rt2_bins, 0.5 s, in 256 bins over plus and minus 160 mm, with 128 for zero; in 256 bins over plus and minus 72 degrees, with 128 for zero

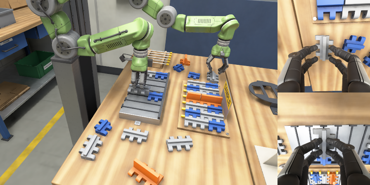R 282 -162 943, 0 -1 -100, -1 100 -1, 7, tips 19 -10 146, 18 13 146, -18 12 146, -18 -11 146. L 652 159 911, 0 0 -100, -100 7 0, 32, tips 19 24 147, 18 -24 147, -18 -24 146, -18 24 146. Base. Camera 437 -896 1434, -17 80 -58, 97 23 3

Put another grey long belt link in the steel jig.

0 128 127 111 128 129 129 255 128 128 128 128 128 128 128 128 128 128 128 128 128 128 128 128 128 128 191 128 128 128 128 128 128 128 128 128 128 128 128 128 128 128
